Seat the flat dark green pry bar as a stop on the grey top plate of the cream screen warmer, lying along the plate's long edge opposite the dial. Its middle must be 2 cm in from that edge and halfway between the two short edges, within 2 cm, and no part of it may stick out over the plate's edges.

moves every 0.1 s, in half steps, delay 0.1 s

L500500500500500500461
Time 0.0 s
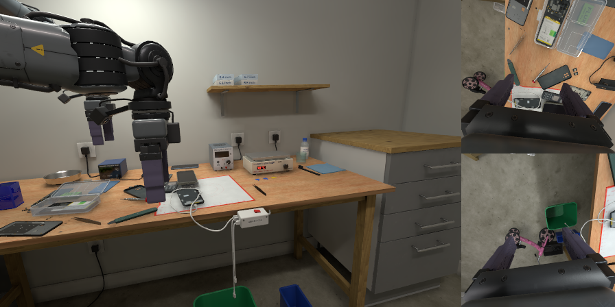C512 R464539346500600500477500597094e400480283 L393525425500600500478500597094e333427453

L506510494500496500500
L514524488500492500500
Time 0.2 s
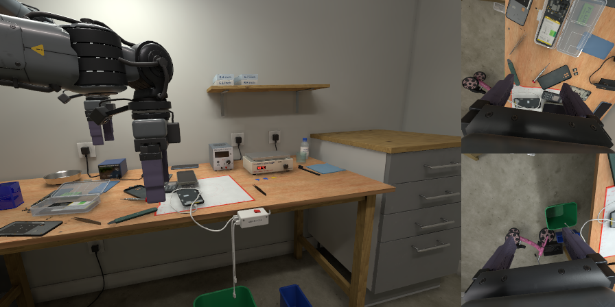C512 R464539346500600500477500597094e400480283 L393526425500600500477500597094e333427453

L528544477500488500500
L539560470500484500500
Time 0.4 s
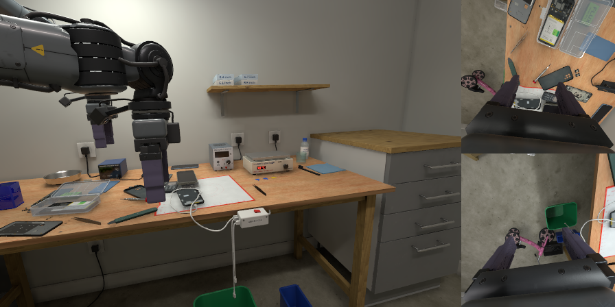C512 R464539346500600500477500597094e400480283 L395529423500600500474500596068e334430453

L545570464500482500500
L545570464500482500500
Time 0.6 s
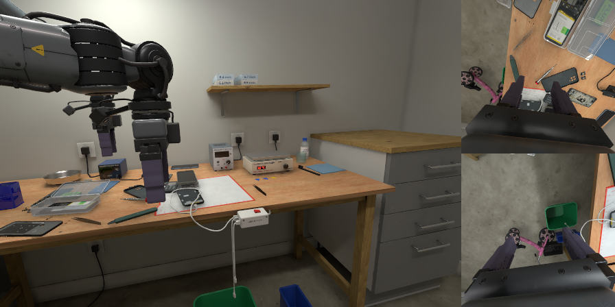C512 R464539346500600500477500597094e400480283 L400537420500600500467500594055e338437451

L545572464500482500500
L545572464501482498500
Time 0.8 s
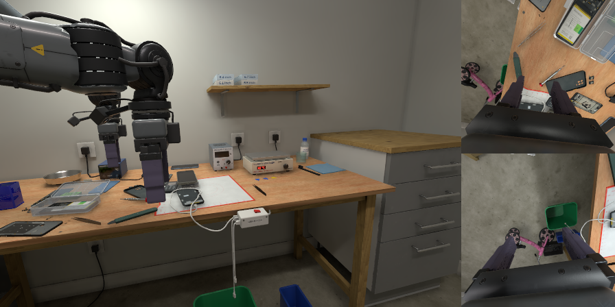C512 R464539346500600500477500597094e400480283 L405544416500600500461500592055e343445447

L545572464501482498500
L542572465500484500500
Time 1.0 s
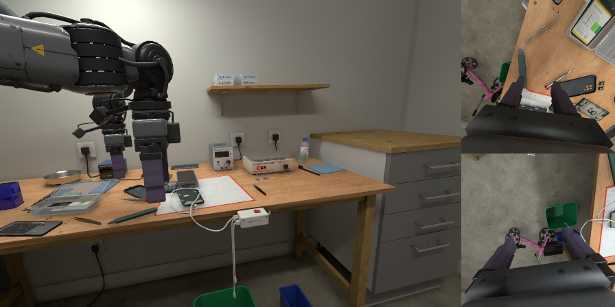C512 R464539346500600500477500597094e400480283 L410553412500600500454500589055e348453443

L540568468500484500500
L537562471501484498500
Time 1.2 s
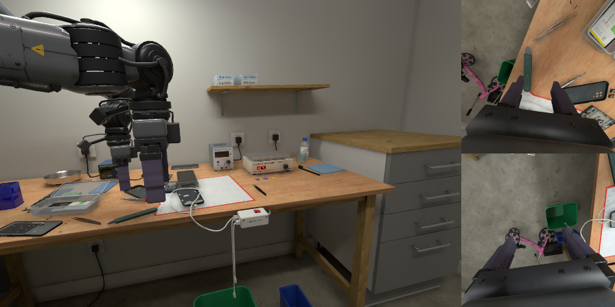C512 R464539346500600500477500597094e400480283 L415561408499600499449500586055e353459438

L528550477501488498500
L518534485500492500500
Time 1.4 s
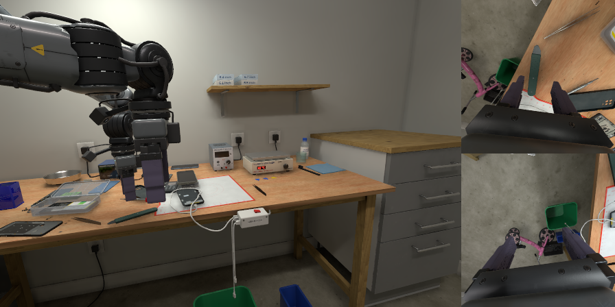C512 R464539346500600500477500597094e400480283 L419567405500600500444500583055e356464433

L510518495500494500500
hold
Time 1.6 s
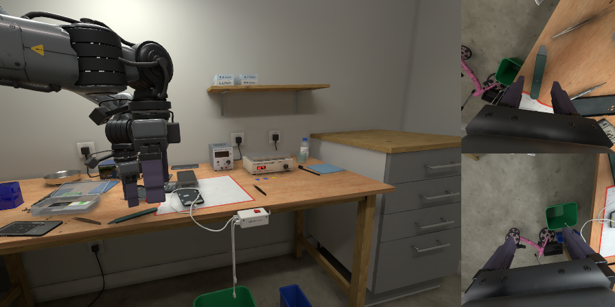C512 R464539346500600500478500597094e400480283 L420570404499600500442500581055e359467430

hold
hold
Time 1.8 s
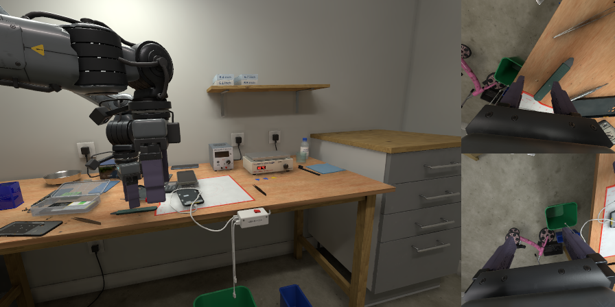C512 R464539346500600500477500597094e400480283 L420571403500600500441500581055e359467429

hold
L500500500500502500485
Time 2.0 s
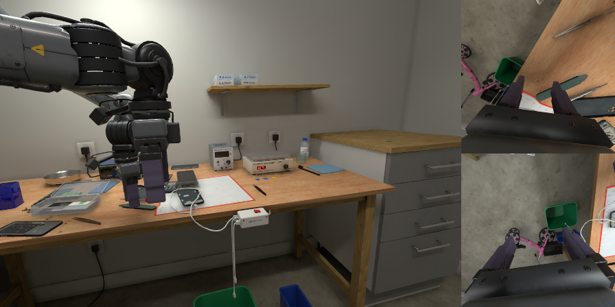C512 R464539346500600500477500597094e400480283 L420571403500600500441500581055e359467429

L500500504500512500500
L497498512500524500500
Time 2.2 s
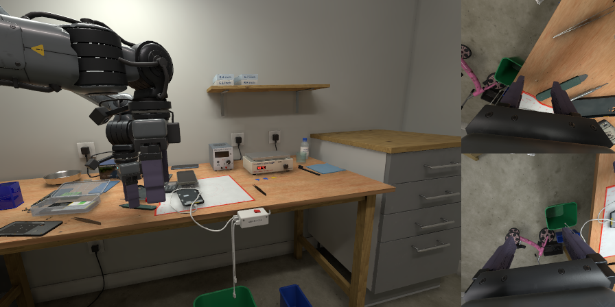C512 R464539346500600500477500597094e400480283 L420571403500600500443500582055e359467429

L495498520500532500500
L493498524500536500500
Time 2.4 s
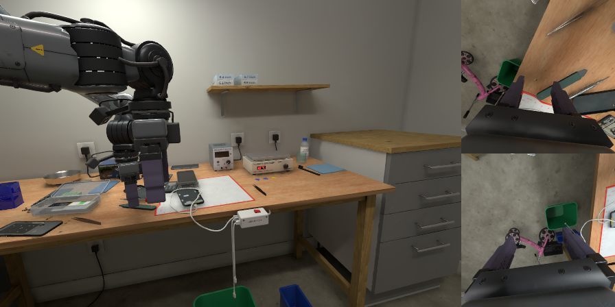C512 R464539346500600500478500597094e400480283 L420570405500600500452500588053e359466430

L492498525500538500500e500478519
L492498525500538500500
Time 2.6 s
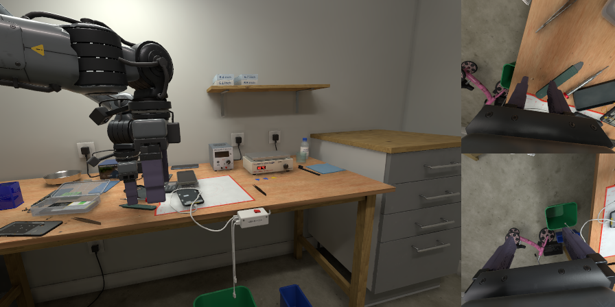C512 R464539346500600500477500597094e400480283 L419570408500600500465500594040e359465432

L492496528500538500500
L491498527500538500500
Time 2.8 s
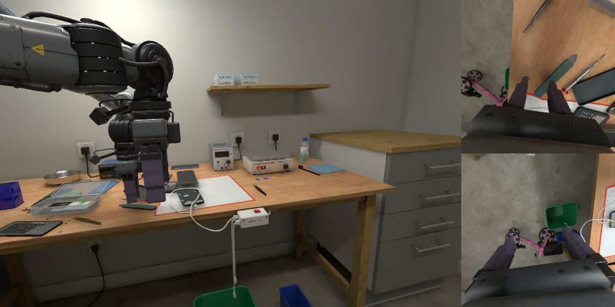C512 R464539346500600500477500597094e400480283 L418570411500600500479500598040e359462434

L492498525500538500500
L492498525500538500500
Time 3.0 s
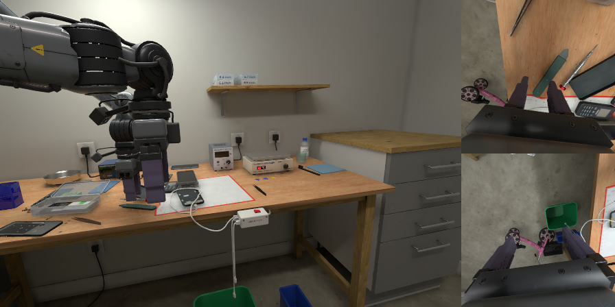C512 R464539346500600500477500597094e400480283 L417570414500600500493500600040e358460435

L493498524500536500500
L494498522500532500500
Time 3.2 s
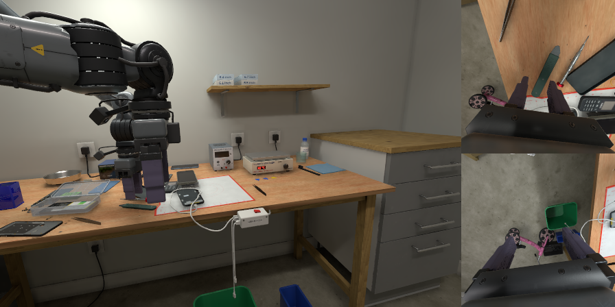C512 R464539346500600500478500597094e400480283 L416570417500600500508500600040e358459437

L498498515500524500500
L498500511500516500500
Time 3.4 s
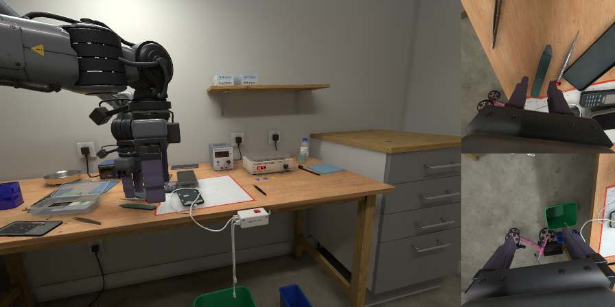C512 R464539346500600500477500597094e400480283 L416569419500600500519500598040e358458438

hold
hold
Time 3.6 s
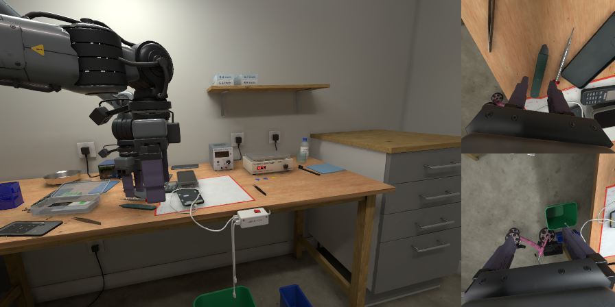C512 R464539346500600500478500597094e400480283 L416569420500600500524500597040e358457438

L500500500500500500500
hold
L500502500
L500520500
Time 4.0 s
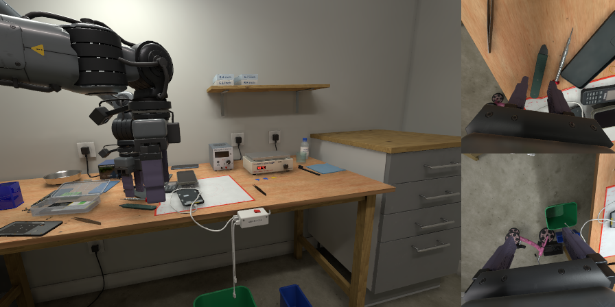C512 R464539346500600500477500597094e400480283 L416569420500600500524500597040e358457438

L498540499500502500500
L498548496
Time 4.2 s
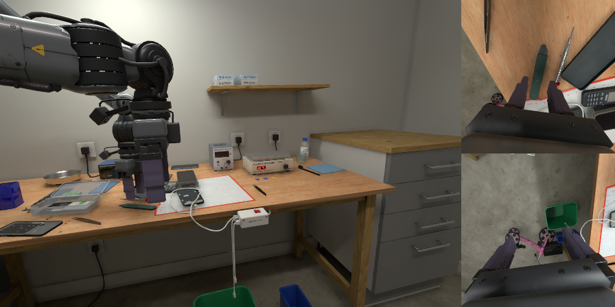C512 R464539346500600500477500597094e400480283 L416572420500600500524500597040e358458437

L501544498
L502532501
